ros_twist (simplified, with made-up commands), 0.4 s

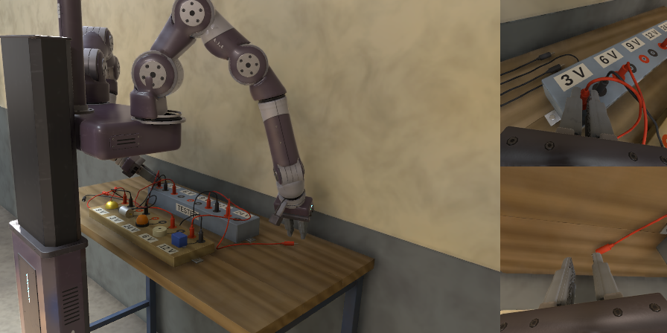R 377 -391 889, 43 14 -89, -35 94 -2, 27. L 315 213 909, 58 -58 -57, -70 -71 2, 11. Base. Camera -512 -1049 1348, 70 67 -25, 70 -71 5

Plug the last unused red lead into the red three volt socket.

right_twist: {linear: {x: -0.001, y: -0.001, z: 0.000}, angular: {x: 0.00, y: 0.00, z: 0.00}}
right_gripper: {position: 0.027}
left_twist: {linear: {x: -0.001, y: -0.001, z: -0.027}, angular: {x: 0.00, y: 0.00, z: 0.00}}
left_gripper: {position: 0.000}
cmd_vel: {linear: {x: 0.000, y: 0.000}, angular: {z: 0.000}}
